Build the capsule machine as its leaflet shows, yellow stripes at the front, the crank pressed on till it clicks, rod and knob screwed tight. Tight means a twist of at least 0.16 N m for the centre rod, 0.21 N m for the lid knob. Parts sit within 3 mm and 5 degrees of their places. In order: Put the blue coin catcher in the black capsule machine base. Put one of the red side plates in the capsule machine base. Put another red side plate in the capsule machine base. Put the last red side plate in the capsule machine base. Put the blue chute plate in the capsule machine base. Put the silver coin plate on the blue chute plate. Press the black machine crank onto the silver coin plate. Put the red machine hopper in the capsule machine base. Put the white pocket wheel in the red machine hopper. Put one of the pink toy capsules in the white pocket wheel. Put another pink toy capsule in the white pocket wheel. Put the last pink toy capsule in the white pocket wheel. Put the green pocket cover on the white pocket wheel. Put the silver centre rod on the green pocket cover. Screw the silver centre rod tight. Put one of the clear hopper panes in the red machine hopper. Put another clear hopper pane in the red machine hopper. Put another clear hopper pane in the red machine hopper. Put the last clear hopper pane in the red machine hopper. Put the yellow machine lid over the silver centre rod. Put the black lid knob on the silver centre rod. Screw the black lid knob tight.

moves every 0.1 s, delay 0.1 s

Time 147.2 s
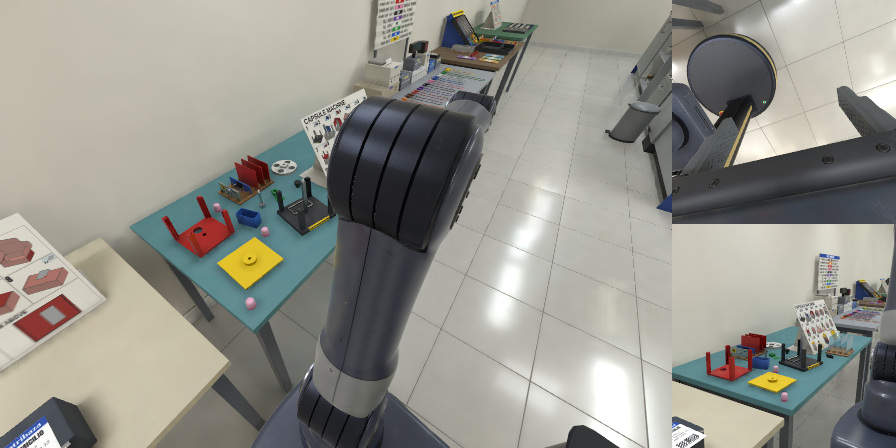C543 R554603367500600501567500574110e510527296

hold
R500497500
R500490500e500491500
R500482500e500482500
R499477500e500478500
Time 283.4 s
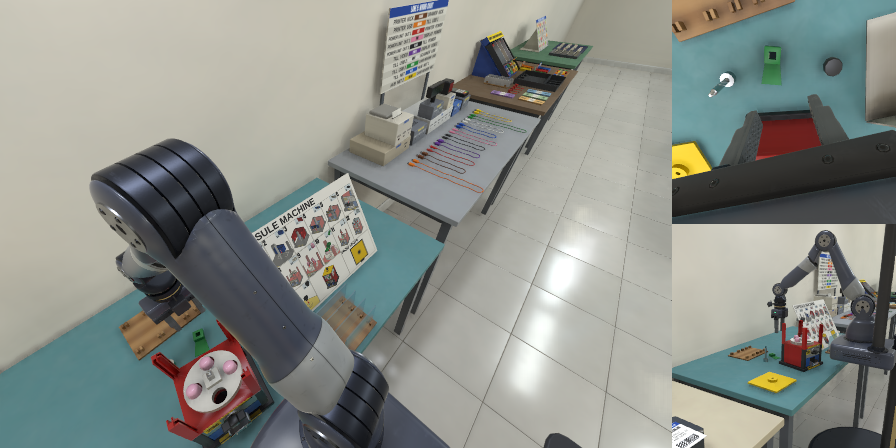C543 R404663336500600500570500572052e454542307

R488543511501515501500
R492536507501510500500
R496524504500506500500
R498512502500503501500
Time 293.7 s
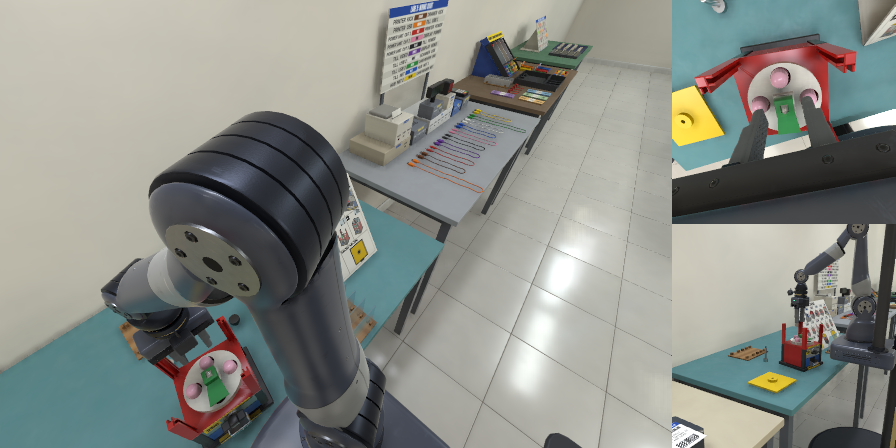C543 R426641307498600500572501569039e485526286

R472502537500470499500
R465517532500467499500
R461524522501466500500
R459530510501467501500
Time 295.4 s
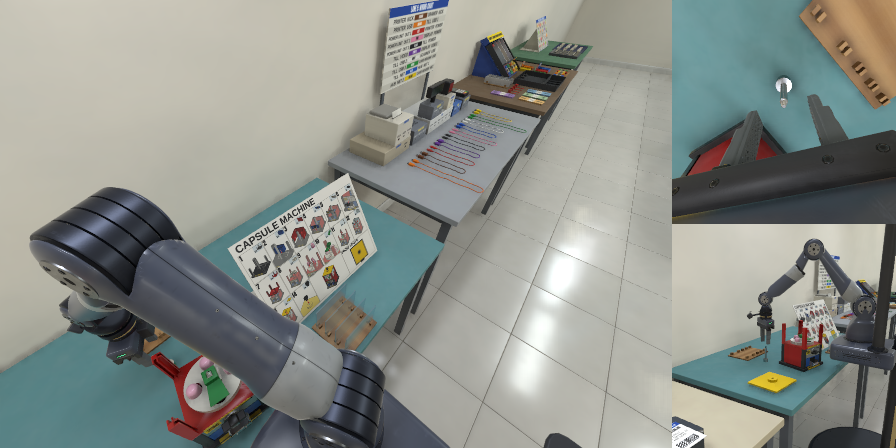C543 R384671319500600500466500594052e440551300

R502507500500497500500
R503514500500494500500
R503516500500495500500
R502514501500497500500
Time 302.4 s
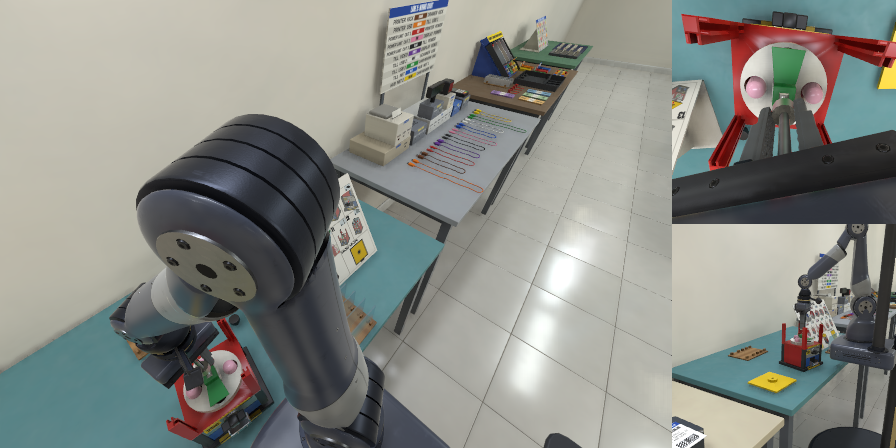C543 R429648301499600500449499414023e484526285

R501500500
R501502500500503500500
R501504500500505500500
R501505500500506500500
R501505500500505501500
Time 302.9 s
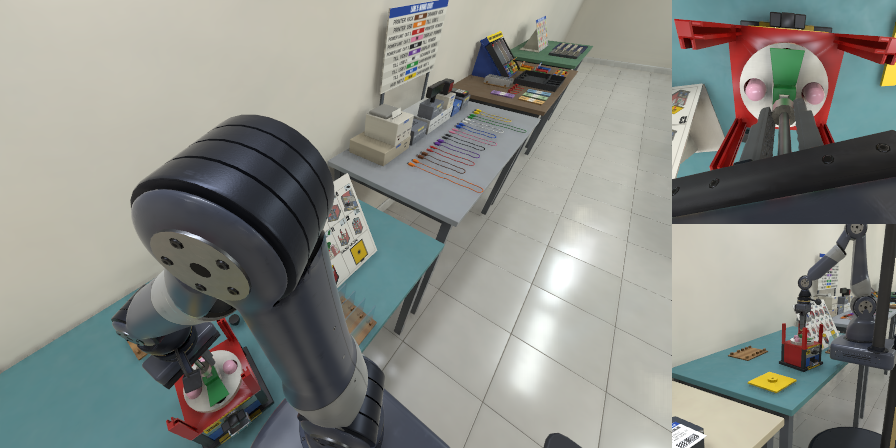C543 R429649301499600500444499417023e483526285

R500505500500503501500
R501505500500502500500
R501505500500502500500
R501505501
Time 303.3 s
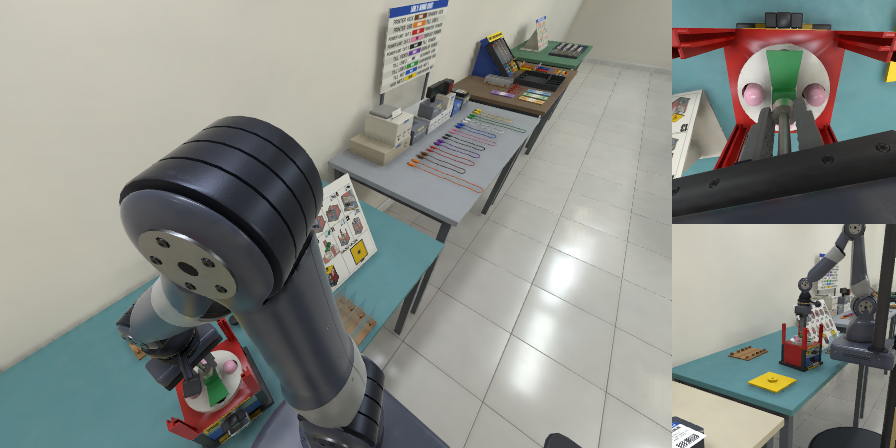C543 R429651301499600500440499420023e481527286

R501505501
R500505500
hold
hold
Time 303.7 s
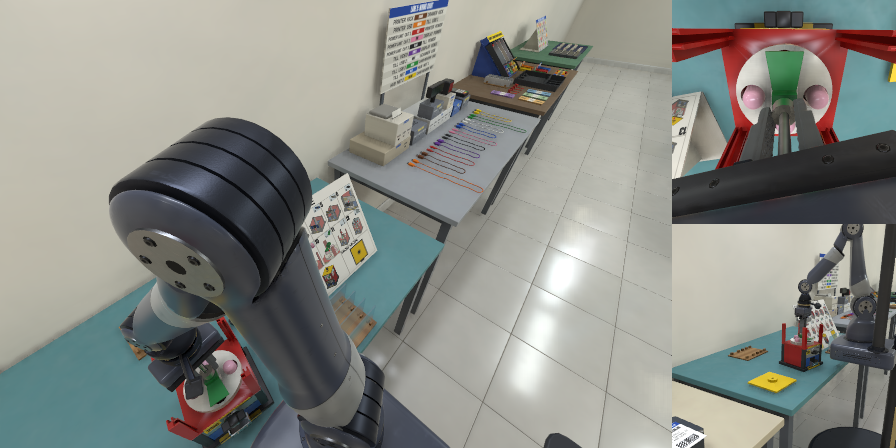C543 R429653301499600500440499420023e479527286

R500502500499523500500
R500502500499545500500
R500502500499552500500
R500501500499553500500
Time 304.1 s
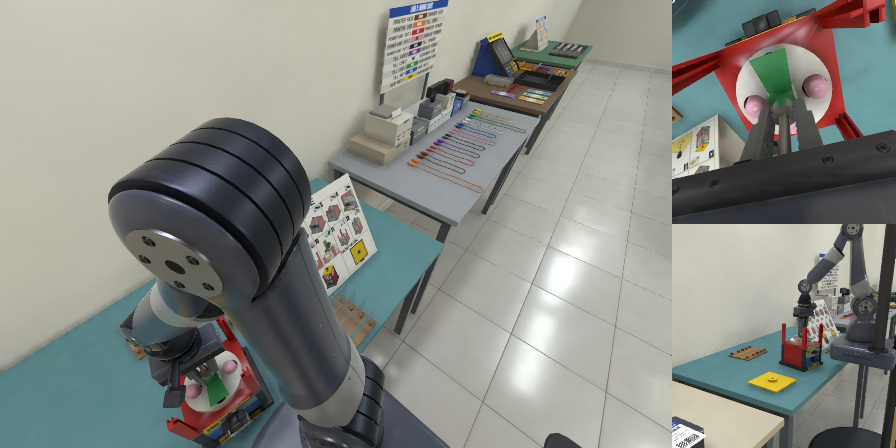C543 R429653301499600500412499453023e479527286

R501501500499555500500
R501501500499554500500
R501501500499554500500
R501501500499554500500
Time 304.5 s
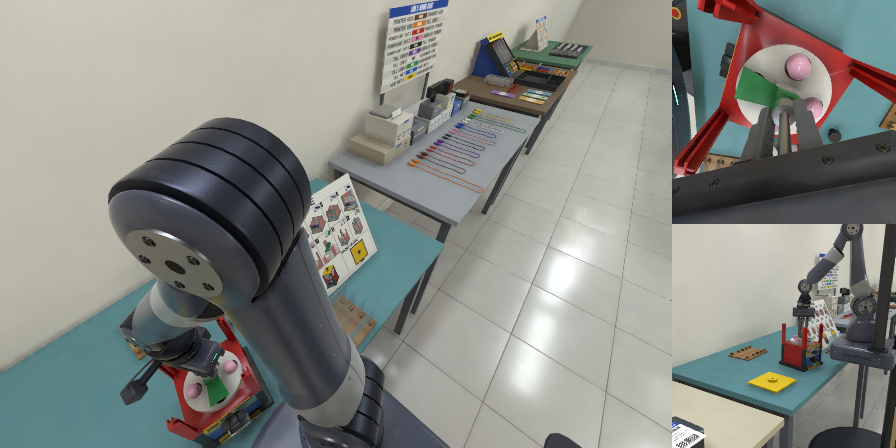C543 R429653301499600500403499523023e479527286

R501501500499554500500
R501501500499553500500
R502501500499555500500
R502501500499555500500
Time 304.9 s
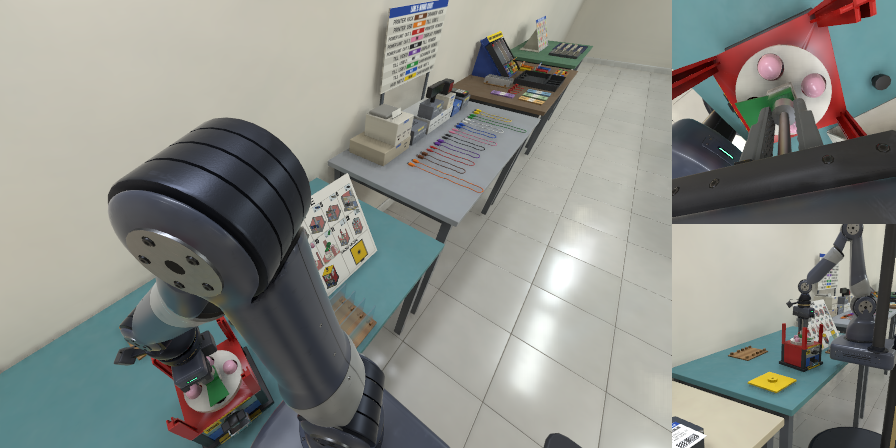C543 R429653301498600500449499586023e479527286

R502501500499554500500
R502501499499554500500
R502501499499554500500
R502500499498554500500
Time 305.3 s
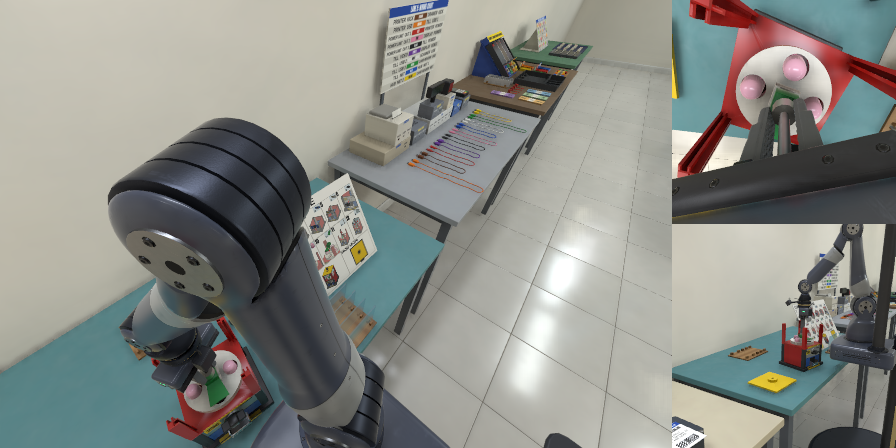C543 R429653301498600501528500596023e479527286

R502500499498554500500
R502500499499555500500
R501500499499554500500
R501500499498554500500
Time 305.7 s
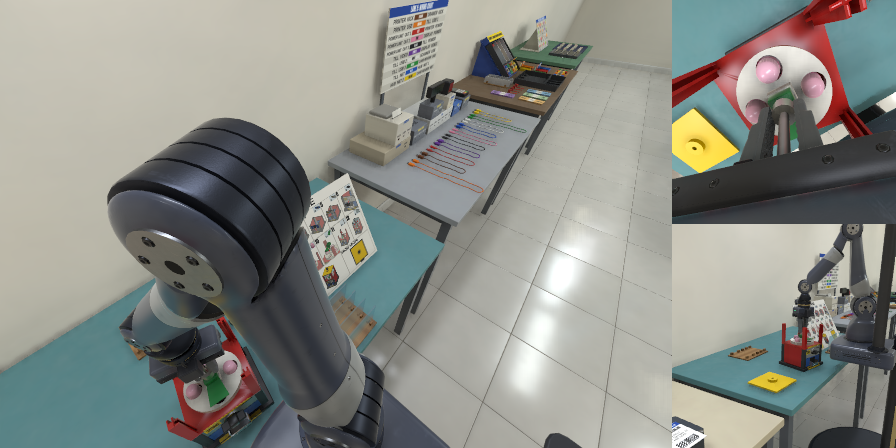C543 R429654301499600501593501536023e479527286

R501500499499555500500
R501500499499554500500
R501500499499554501500
R501500499499555501500
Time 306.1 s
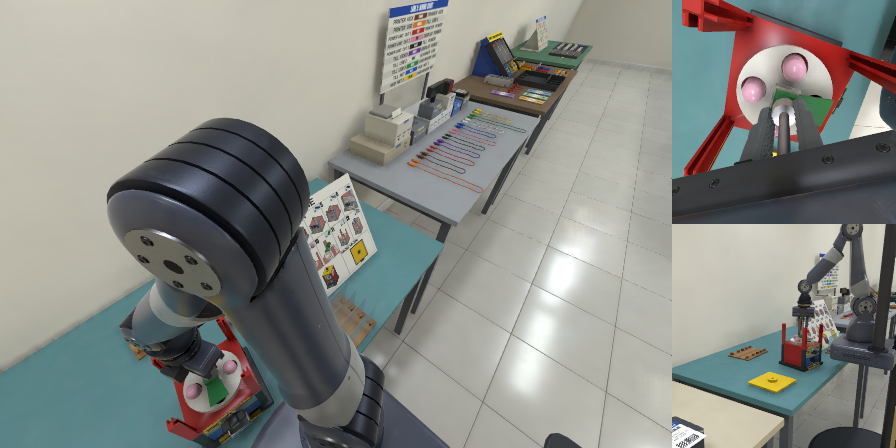C543 R429654301499600500590501457023e479527286

R501500499499555500500
R500500499499554500500
R500500499499554500500
R500499499499550500500
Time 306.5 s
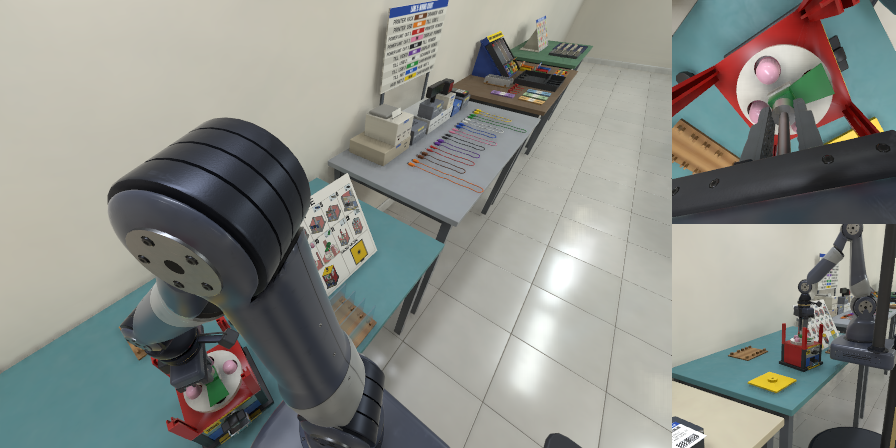C543 R429654301499600500529500404023e479527286

R500499499499532500500
hold
hold
hold
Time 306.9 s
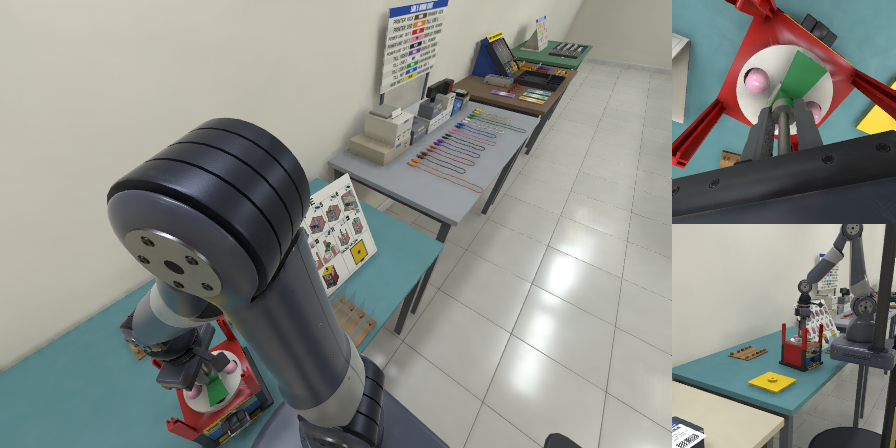C543 R429654301499600500491500400023e479527286

R500500499499500500514
R500500499499500500511
hold
hold
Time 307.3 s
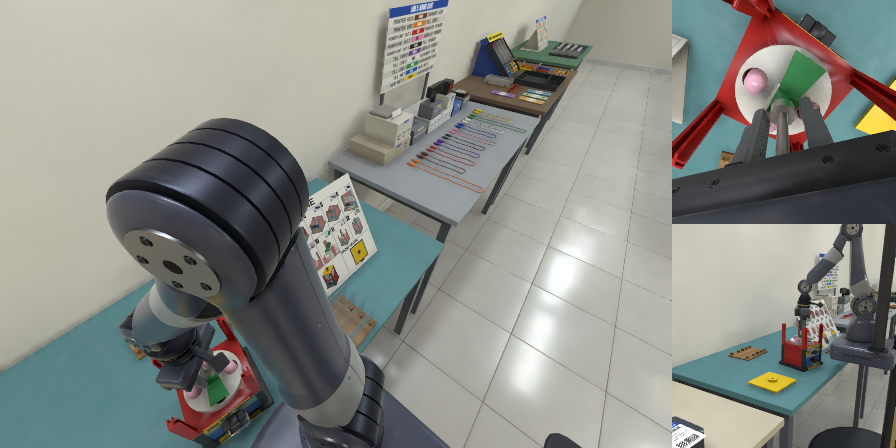C543 R429654301499600500491499400034e479527286

R501499501500487501500
R501499501500465501500
R501500500501450500500
R500500500501446500500
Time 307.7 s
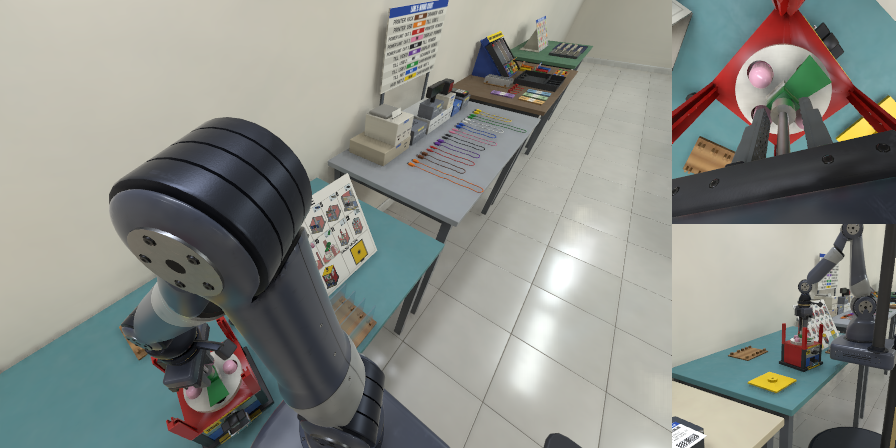C543 R429654301498600499526500403034e479527286

R500500500500446500500
R501500501500445500500
R501499501500445500500
R501499500500445500500
